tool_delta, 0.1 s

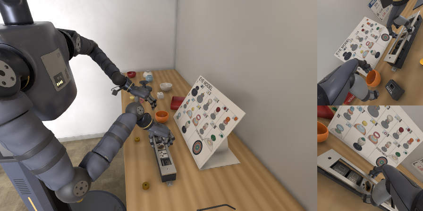R 5 551 628, 0 100 -1, 98 0 19, 53, tips 15 13 124, 23 81 125, 6 81 125, -9 40 58, -21 39 53. L -67 500 872, 30 95 7, -91 26 32, 60, tips 15 -9 124, 24 -84 125, 6 -84 125, -10 -40 66, -21 -39 59. Base. Camera 610, 0 49 87, 100 1 0

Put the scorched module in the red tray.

R500500492500500500485t502524496i499488498m500487497r500501498l500501499 L500500500t500500500i500500500m500500500r500500499l500500500 B500500500
